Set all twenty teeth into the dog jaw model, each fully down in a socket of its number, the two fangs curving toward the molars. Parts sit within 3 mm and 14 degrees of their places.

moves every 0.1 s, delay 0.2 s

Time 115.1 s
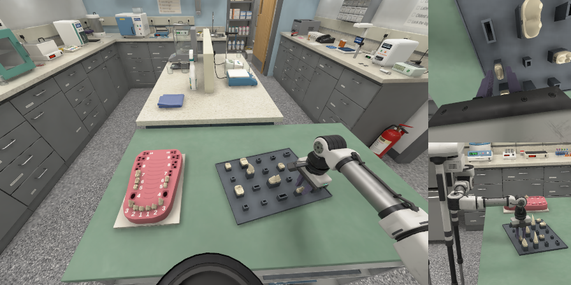C541 R584640342501600500471500596028e589580251 E497542

hold
R500500500500500500472
hold
hold
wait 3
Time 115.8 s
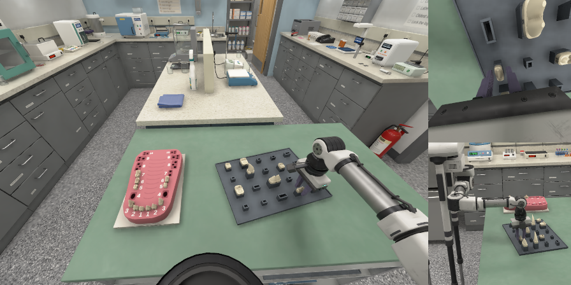C541 R584641342501600500471500596017e589581251 E497542

hold
hold
R500490500
R500479500
R499464500
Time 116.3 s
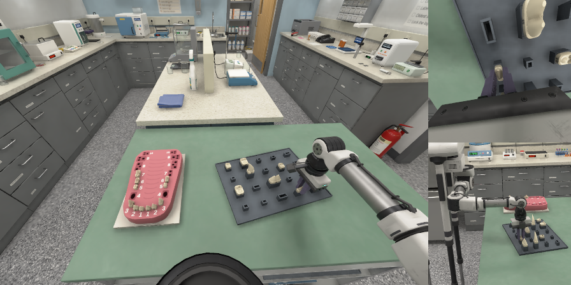C541 R584641342501600500471500596015e589581251 E497542

R495456501500502500500e500475501
R480454502500508500500e499473505
R463461505500515500500e498474510
R447474506500521500500e498485514
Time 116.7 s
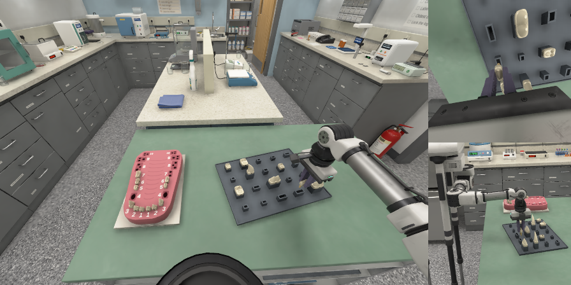C541 R581625342501600501476499597015e589574251 E497542

R439482508500525501500e497485521
R434491508500526501500e496488527
R432496508499527501500e495488531
R432499509500527501500e493489535
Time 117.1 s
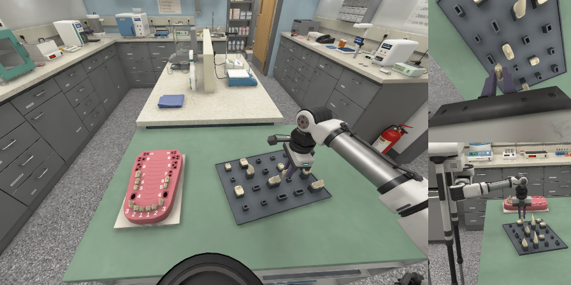C541 R557616345501600501508499600015e588566259 E497542

R433501508500527501500e490488538
R433500508500527501500e487488542
R433500508500528501500e483487545
R433500508500528500500e480487547
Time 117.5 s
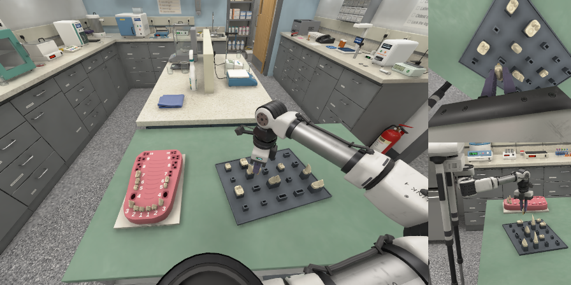C541 R533616347501600501540499592015e585562270 E497542

R433501508500527500500e475487549
R433500508500527501500e470486549
R433500509500527501500e467487548
R434500508500528501500e462488547
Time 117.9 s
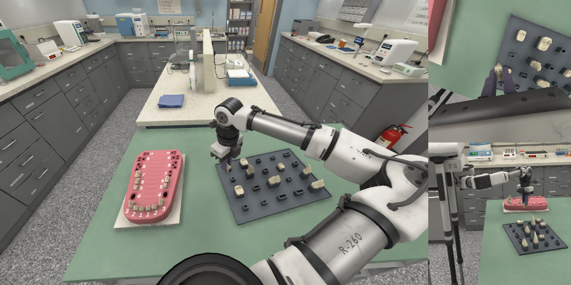C541 R505616350502600500571499570015e576556289 E497542

R433500509500527500500e457488546
R433502509500527500500e453491544
R434503508500526500500e451493540
R440507507501522501500e453497534
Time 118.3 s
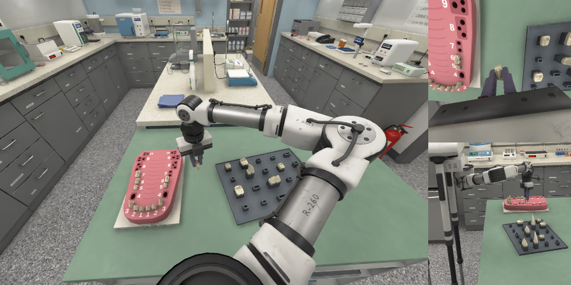C541 R478616353501600500592499538015e560551309 E497542

R448511507501517501500e458501528
R465517505501510501500e470506520
R481520503500504500500e482509513
R493518501
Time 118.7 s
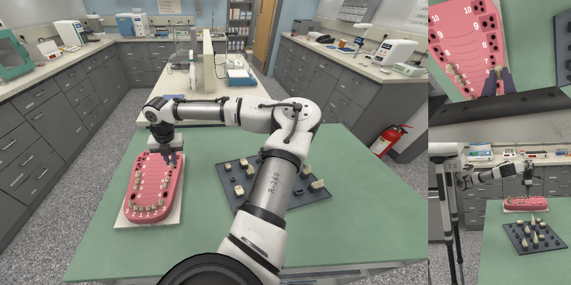C541 R453620355501600500600499509015e538550325 E497542

R498513500
R500507500
hold
hold
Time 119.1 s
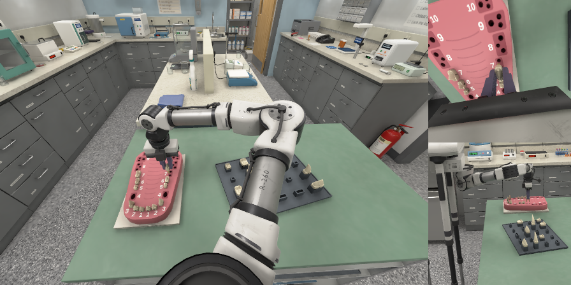C541 R451626356501600500600499509015e536553327 E497542

hold
R501507500
R501514501500500501500
R501518501
R501516501
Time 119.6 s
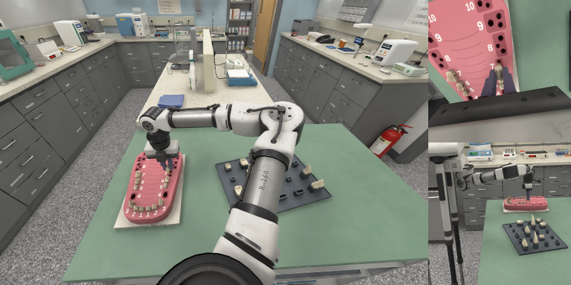C541 R451628356501600500600499509015e536553327 E497542

R500515500
R500513500e497503502
R500508499
hold
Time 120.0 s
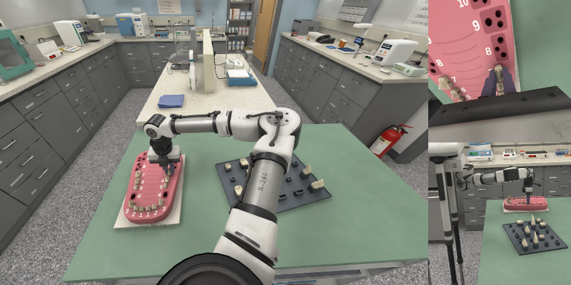C541 R451635356500600500600500509015e536558328 E497542

hold
R500503500500500500510
R500503500500500500508
hold
R500501500
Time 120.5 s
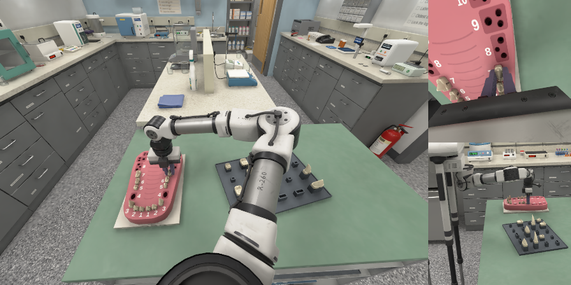C541 R451635356500600501600500509015e536557328 E497542

hold
hold
hold
hold
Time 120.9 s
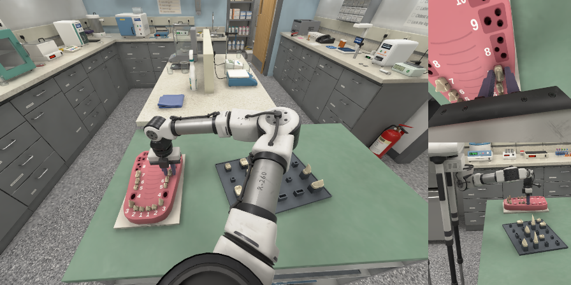C541 R451636356500600500600500509023e536557328 E497542

R501490500
R504478500500498500513
R514463500500493500500
R526455499500488500500e522479481
R543457497500482500500e534481472
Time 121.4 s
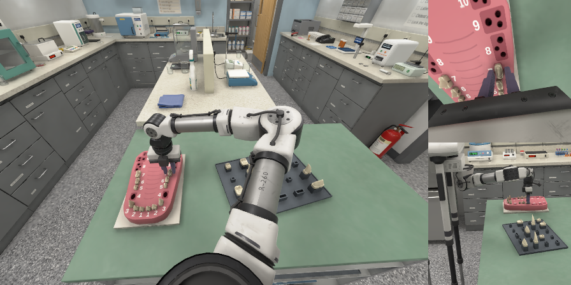C541 R452632356500600500600500510023e537556327 E497542

R556467495500478500500e544490465
R565481494500476500500e549501460
R568491495500476499500e548507458
R570497494499476499500e545511456
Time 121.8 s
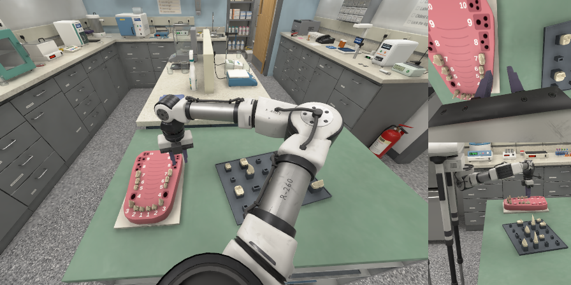C541 R468615355500600501595500532036e551549317 E497542

R570499495499476500500e541512454
R570500494500476500500e536513453
R570501495500476499500e532515453
R570501494500476499500e526515455
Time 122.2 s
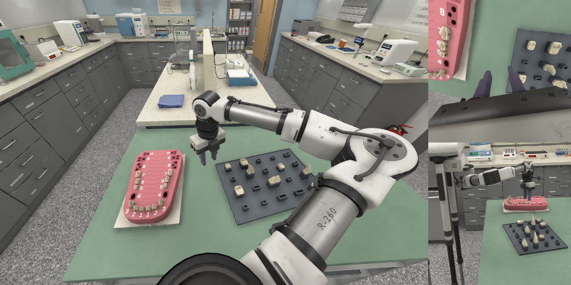C541 R500613353499600500576500565036e573555294 E497542

R570501495500476499500e522514456
R569500495500476500500e518513458
R569500495500476499500e514512462
R570500495500476499500e511511465
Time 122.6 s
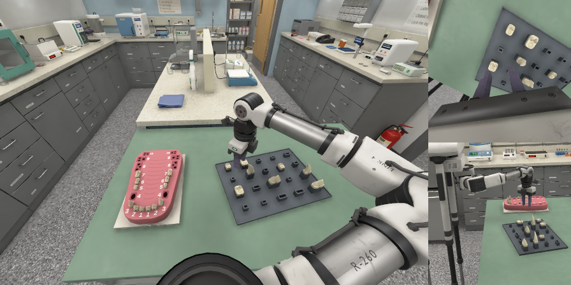C541 R528613351500600500550500587036e583561276 E497542

R570500495500476499500e508510470
R570500495500476499500e506509474
R570500495500476499500e504507480
R570501495500476499500e503507483
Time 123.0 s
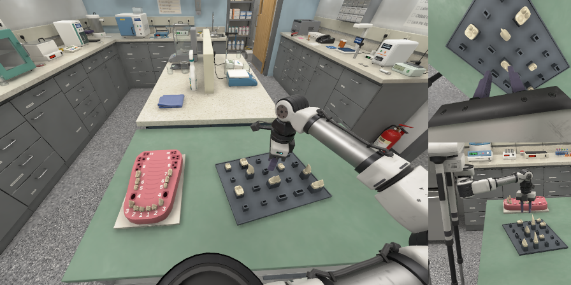C541 R553613350500600500522500597036e586564265 E497542

R569503495500476499500e502506488
R567506495500479499500e501505492
R561508496500483499500e501506497
R546514497500489499500e501509500
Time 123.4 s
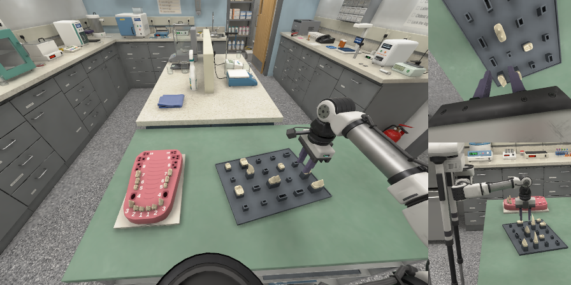C541 R582613348500600500489500599036e588567258 E497542

R530517499e501510502
R514518500500498499500e501510502
R504513501e500504499
R500508501e500502499
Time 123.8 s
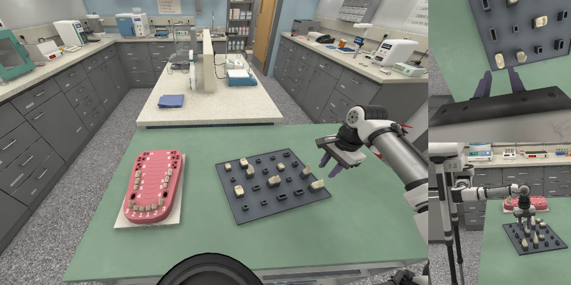C541 R602618347500600500472500596036e588571258 E497542

hold
hold
hold
R499508500
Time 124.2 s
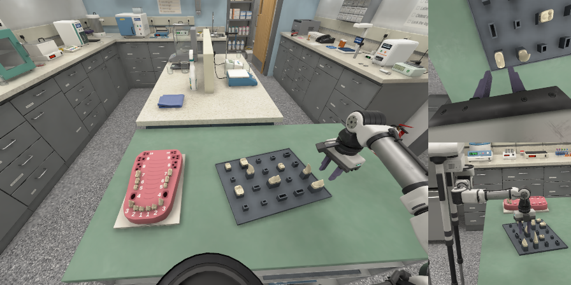C541 R603622347501600500472500596036e588572257 E497542

R499517501
R499526501500500501500
R499530501
R499530501e500514499
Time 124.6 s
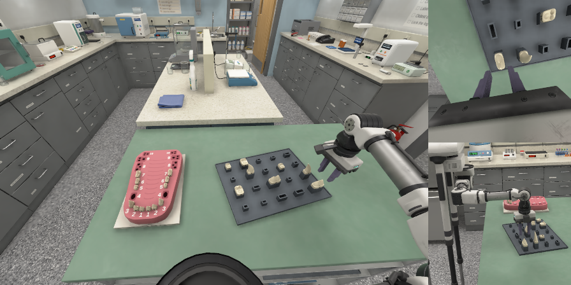C541 R603625347501600500472500596036e589574258 E497542

R499527500e500510499
R500519500
R500512500
R500505501501500500500
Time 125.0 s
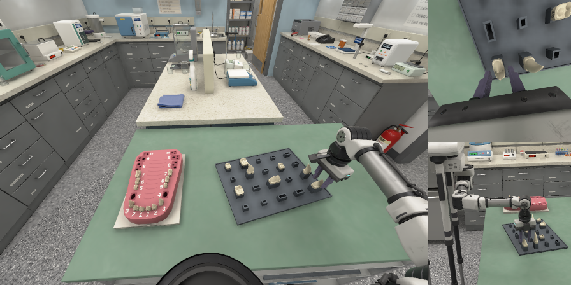C541 R602636348500600500472500596036e589579258 E497542

R500502500
hold
R500500500500500500464
hold
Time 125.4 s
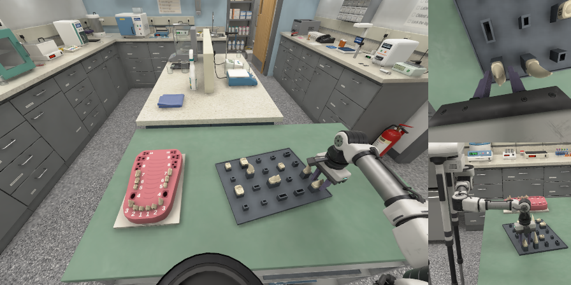C541 R603639348500600501472499596036e589581257 E497542

hold
hold
hold
hold
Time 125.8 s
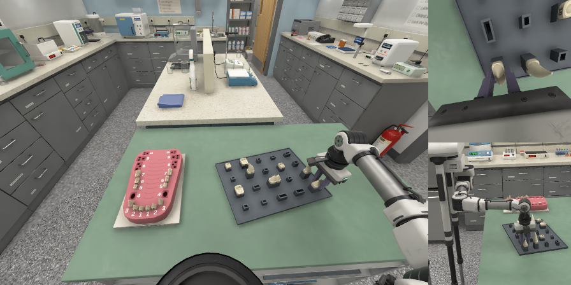C541 R603639348500600501472500596024e589581257 E497542

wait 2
R500490500
R500478500
R499462500
R495453501500499500500e499474501
R480452503500497500500
